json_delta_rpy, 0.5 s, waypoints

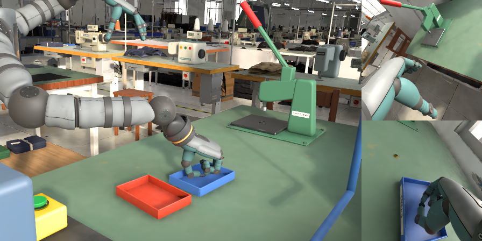R 539 -405 9, 8 9 -99, 100 0 8, 2, tips 17 33 106, 18 58 108, 6 44 70, -10 41 63, -21 40 56. L 446 69 316, 0 0 -100, -100 0 0, 96, tips 15 12 123, 21 -106 124, 4 -106 125, -13 -107 122, -28 -104 102. Camera 202 -1131 380, 34 90 -27, 94 -34 4

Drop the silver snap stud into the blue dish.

{"right": {"position": {"x": -0.6, "y": 1.0, "z": -1.7}, "rotation": {"roll": -0.1, "pitch": 0.0, "yaw": 0.0}, "grip": 0.01, "thumb": {"thumb_x": -0.1, "thumb_y": 0.9, "thumb_z": -0.8}, "index": {"index_x": 0.2, "index_y": -2.6, "index_z": -1.2}, "middle": {"middle_x": -0.1, "middle_y": 0.0, "middle_z": 0.3}, "ring": {"ring_x": -0.1, "ring_y": 0.0, "ring_z": 0.4}, "little": {"little_x": 0.6, "little_y": -0.1, "little_z": 0.4}}, "left": {"position": {"x": -0.1, "y": -0.2, "z": 0.1}}}
